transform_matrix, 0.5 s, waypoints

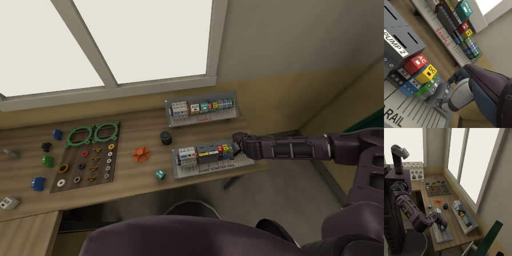R 436 -181 73, 4 -17 -99, 96 27 0, 23, tips 12 13 105, 13 60 105, 5 38 53, -9 35 47, -18 35 43. Base. Camera 122 3 664, 56 5 -83, 8 -100 0
matrix: -0.263 0.964 0.043 0.436 0.949 0.266 -0.166 -0.181 -0.172 -0.003 -0.985 0.073; gripper: 0.023; thumb: 0.012 0.013 0.105; index: 0.013 0.060 0.105; middle: 0.005 0.038 0.053; ring: -0.009 0.035 0.047; little: -0.018 0.035 0.043
base: 0.000 0.000 0.000

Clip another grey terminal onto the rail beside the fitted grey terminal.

matrix: -0.244 0.969 0.044 0.435 0.957 0.248 -0.150 -0.171 -0.156 0.005 -0.988 0.068; gripper: 0.008; thumb: 0.013 0.030 0.102; index: 0.015 0.045 0.101
base: 0.000 0.000 0.001
